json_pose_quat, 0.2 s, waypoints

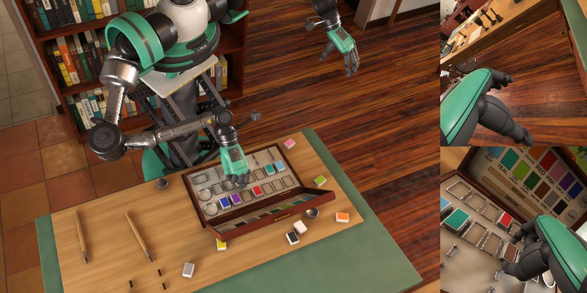R 480 -192 38, 0 -1 -100, 92 -39 0, 20, tips 14 21 125, 16 68 126, 7 45 63, -10 43 56, -22 42 50. L 449 342 148, 1 0 -100, -100 -1 -1, 96, tips 15 12 123, 21 -106 124, 4 -106 125, -13 -107 122, -28 -104 102. Base. Camera 903 -722 1075, -42 44 -79, 72 69 0
{"right": {"position": [0.480, -0.192, 0.038], "rotation": [0.004, 0.834, 0.552, -0.001], "gripper": 0.020, "thumb": [0.014, 0.021, 0.125], "index": [0.016, 0.068, 0.126], "middle": [0.007, 0.045, 0.063], "ring": [-0.010, 0.043, 0.056], "little": [-0.022, 0.042, 0.050]}, "left": {"position": [0.449, 0.342, 0.148], "rotation": [0.004, -0.709, 0.705, -0.001], "gripper": 0.096, "thumb": [0.015, 0.012, 0.123], "index": [0.021, -0.106, 0.124], "middle": [0.004, -0.106, 0.125], "ring": [-0.013, -0.107, 0.122], "little": [-0.028, -0.104, 0.102]}, "base": [0.000, 0.000, 0.000]}

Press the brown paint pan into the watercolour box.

{"right": {"position": [0.482, -0.192, 0.050], "gripper": 0.022, "thumb": [0.014, 0.019, 0.125], "index": [0.016, 0.070, 0.126], "ring": [-0.010, 0.042, 0.057]}}
